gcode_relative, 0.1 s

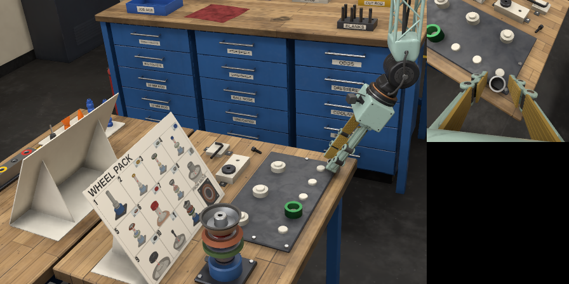R 659 -15 42, 49 21 -85, 40 -92 1, 56. Camera 239 1397 977, 44 -74 -50, -88 -46 -9

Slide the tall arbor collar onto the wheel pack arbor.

G91 G1 X0.0 Y0.0 Z0.0 A0.0 B0.0 C0.0 S28.7
